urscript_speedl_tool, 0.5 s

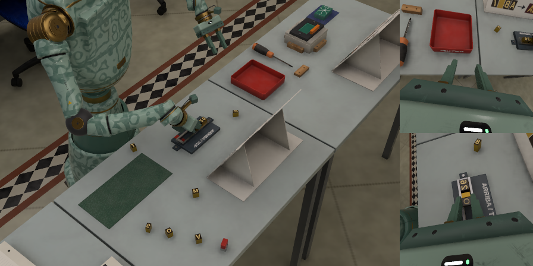R -31 1429 1423, 42 76 50, 76 0 -65, 20. L 66 1363 1787, 45 70 -55, -77 0 -63, 42. Base. Camera 1474, -1 72 69, 100 1 0

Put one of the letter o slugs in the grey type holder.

speedl(in_tool([0.003, 0.002, 0.013, 0.00, 0.00, 0.00]), a=5) # right
rq_move(253) # right
speedl(in_tool([0.000, 0.000, 0.000, 0.00, 0.00, 0.00]), a=5) # left
rq_move(158) # left
set_base([0.000, 0.000, 0.000])
